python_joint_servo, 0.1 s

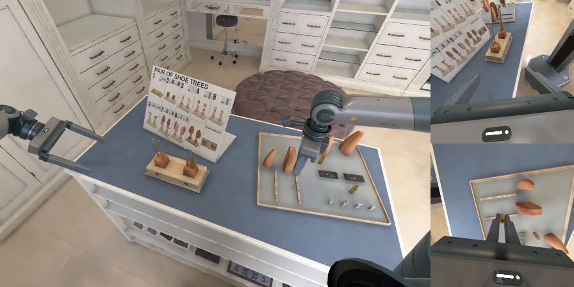R joints 78 78 -93 124 -101 79 2, 441 -435 112, 0 -1 -100, 71 -71 0, 13. L joints 76 29 -90 35 139 -90 72, 721 219 134, -24 -75 -62, -95 30 0, 128. Torso joints 814. Base. Head -19 46. Camera 132 -28 681, 65 -23 -72, -33 -95 0
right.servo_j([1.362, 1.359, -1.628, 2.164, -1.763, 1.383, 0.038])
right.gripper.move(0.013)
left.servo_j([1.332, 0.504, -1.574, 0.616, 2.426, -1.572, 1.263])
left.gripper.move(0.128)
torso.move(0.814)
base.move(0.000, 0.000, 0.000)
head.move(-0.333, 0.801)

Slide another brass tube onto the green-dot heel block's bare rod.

right.servo_j([1.405, 1.221, -1.595, 2.171, -1.725, 1.460, 0.161])
right.gripper.move(0.007)
left.servo_j([1.333, 0.505, -1.574, 0.616, 2.427, -1.572, 1.263])
